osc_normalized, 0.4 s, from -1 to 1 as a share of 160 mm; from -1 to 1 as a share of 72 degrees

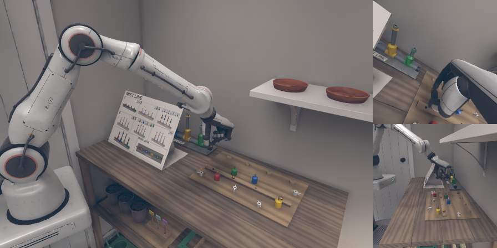R 736 -48 115, 1 1 -100, 98 21 1, 0, tips 25 52 154, 26 80 157, 9 62 95, -14 59 85, -31 57 77. Base. Camera 109 -727 639, 52 74 -41, 82 -57 2

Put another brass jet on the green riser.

[0.136, 0.329, 0.258, 0.000, 0.001, -0.159, 1.00, 0.000, 0.000, 0.000, 0.005, -0.012, 0.001, 0.000, 0.007, -0.024, 0.002, 0.004, -0.021, -0.004, 0.006, -0.014, 0.000, 0.000, 0.000]
